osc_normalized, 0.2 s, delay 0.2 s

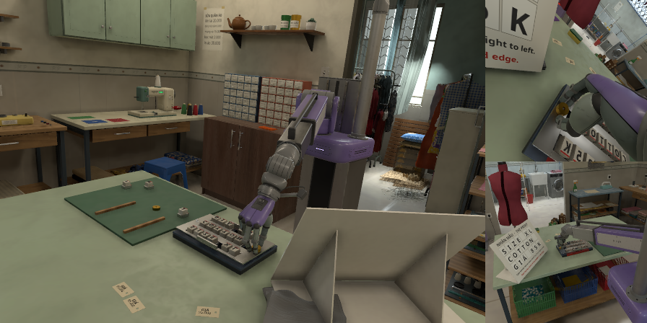R 727 313 47, -1 -1 -100, 98 18 -1, 26, tips 14 26 121, 24 66 122, 6 68 122, -8 29 66, -17 31 59. Base. Camera 1357 857 518, -68 -68 -27, -72 69 8

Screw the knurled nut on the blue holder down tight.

[0.000, 0.001, 0.002, 0.003, -0.002, 0.612, 0.35, 0.000, 0.000, 0.000, 0.000, 0.008, 0.006, 0.000, 0.000, 0.000, 0.001, 0.008, 0.018, -0.001, 0.000, 0.009, 0.000, 0.000, 0.000]
